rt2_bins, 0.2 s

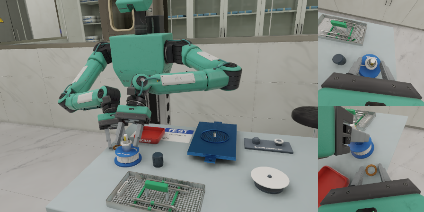R 687 146 16, 59 41 -70, 58 -82 0, 43. L 747 220 65, 68 0 -73, 0 -100 0, 55. Base. Camera 1339 556 419, -89 -32 -33, -33 94 -5

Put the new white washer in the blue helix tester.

0 128 128 137 128 128 128 156 128 128 136 128 133 128 127 128 128 128
